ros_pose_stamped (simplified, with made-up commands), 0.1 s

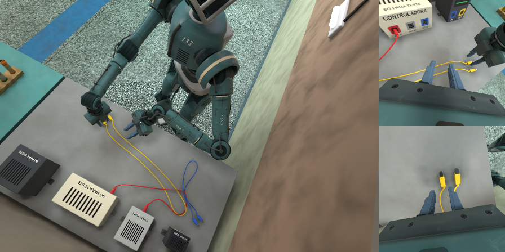R 545 63 52, -3 4 -100, -95 -31 1, 31. L 464 210 151, 72 -7 -69, -10 -99 0, 31. Base. Camera 528 556 1091, -33 -24 -91, -85 49 18
right_pose: {position: {x: 0.5448, y: 0.0625, z: 0.0519}, orientation: {x: -0.810, y: 0.586, z: 0.024, w: 0.010}}
right_gripper: {position: 0.0314}
left_pose: {position: {x: 0.4643, y: 0.2095, z: 0.1513}, orientation: {x: 0.919, y: -0.049, z: 0.390, w: 0.020}}
left_gripper: {position: 0.0315}
base: {forward: 0.0000, left: 0.0000, turn_left: 0.000}

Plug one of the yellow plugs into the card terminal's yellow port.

right_pose: {position: {x: 0.5446, y: 0.0624, z: 0.0527}, orientation: {x: -0.810, y: 0.585, z: 0.022, w: 0.011}}
left_pose: {position: {x: 0.4642, y: 0.2096, z: 0.1514}, orientation: {x: 0.919, y: -0.048, z: 0.390, w: 0.020}}
base: {forward: 0.0001, left: 0.0001, turn_left: 0.000}
